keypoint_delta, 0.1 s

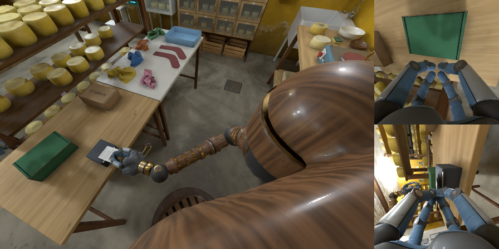R -375 704 258, -90 23 37, -12 69 -71, 2, tips 0 -10 180, 11 1 179, 0 11 180, -11 0 179. L -900 622 264, 17 94 30, 29 24 -93, 16, tips 0 18 179, 17 0 179, 0 -17 178, -17 0 179. Base. Camera 815, 0 84 55, 100 0 0

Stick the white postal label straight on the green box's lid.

R493481495499504497500497503t500508495i490500494m501486492r512500494 L499501500502501496500499505t500500500i500500500m500500500r500500500 B500500500
